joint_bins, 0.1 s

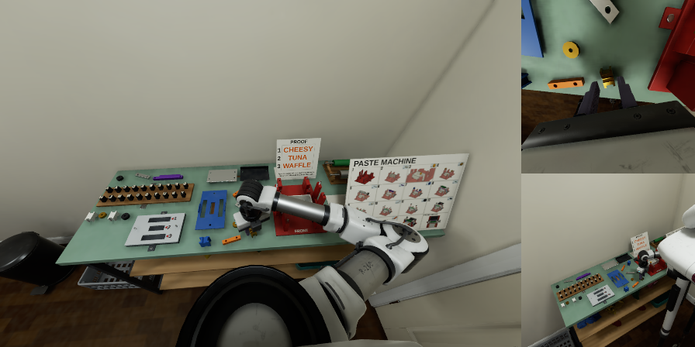R joints 73 77 -101 141 -107 93 48, 538 0 41, 0 0 -100, 35 -94 0, 33. Torso joints 663. Base. Camera 249 -6 654, 68 -5 -73, -8 -100 0

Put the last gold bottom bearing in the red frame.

128 127 125 127 125 126 127 76 128 128 128 128
